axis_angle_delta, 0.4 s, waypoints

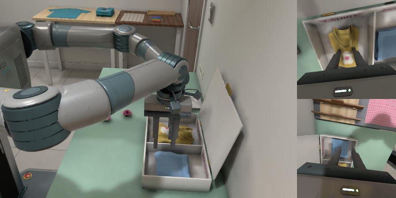R 682 -219 181, 0 0 -100, -100 0 0, 41. L 723 21 33, 0 0 -100, -1 -100 0, 48. Base. Camera 639 -818 723, -2 84 -54, 100 4 4

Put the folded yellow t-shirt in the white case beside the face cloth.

right position: 0.0 0.0 0.0
left position: -0.1 0.0 -0.3; rotation: 0.32 0.94 -0.12 0.1
base: 0.0 0.0 0.0
